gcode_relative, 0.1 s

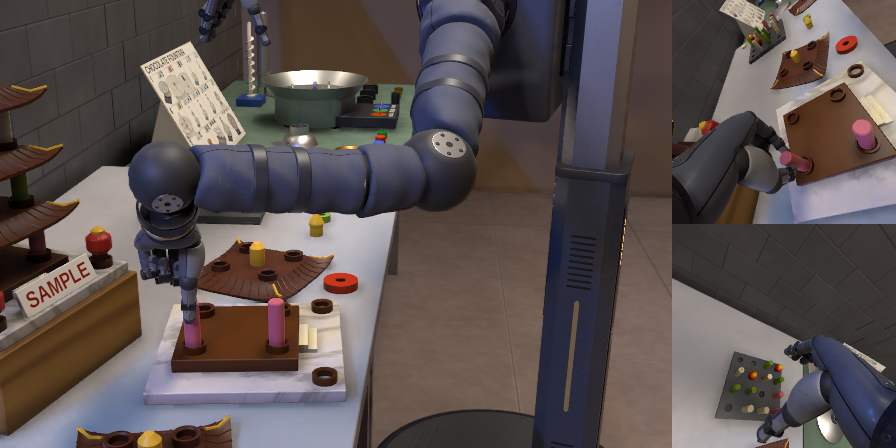R 500 96 337, 0 0 -100, 100 0 0, 96, tips 15 -12 123, 21 106 124, 4 106 125, -13 107 122, -28 104 102. L 288 629 93, -1 -1 -100, -55 84 0, 6, tips 15 -32 124, 15 -62 125, 7 -44 65, -10 -42 57, -22 -41 52. Base. Camera -232 1452 540, 35 -87 -34, -93 -37 0

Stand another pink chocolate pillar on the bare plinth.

T2 G91 G1 X0.0 Y0.0 Z0.0 A0.0 B0.0 C0.0 S0.0
